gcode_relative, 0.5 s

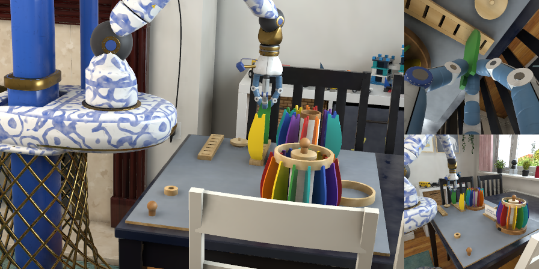R 451 277 149, 0 1 -100, -2 100 1, 8, tips 0 -13 147, 10 6 147, -9 6 147. Base. Camera 632 -1666 640, -18 94 -29, 98 20 4

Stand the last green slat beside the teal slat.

G91 G1 X7.5 Y-7.5 Z46.9 A0.4 B0.2 C-8.6 S36.3
M100 (thumb) 0.0 32.8 -22.5
M100 (index) -38.1 -21.9 -34.4
M100 (middle) 32.9 -19.2 -33.6
